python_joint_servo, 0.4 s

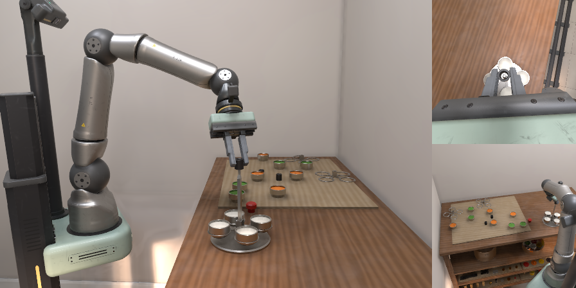R joints 31 6 -8 107 -38 57 -97, 338 -389 203, -14 -56 -82, -97 25 0, 20. Torso joints 388. Base. Camera -73 -1094 406, 44 88 -19, 89 -45 -3
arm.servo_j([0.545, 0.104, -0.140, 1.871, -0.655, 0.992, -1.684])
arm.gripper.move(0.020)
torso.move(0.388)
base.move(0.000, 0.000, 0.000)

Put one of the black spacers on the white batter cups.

arm.servo_j([0.541, 0.132, -0.145, 1.928, -0.687, 0.923, -1.622])
arm.gripper.move(0.012)
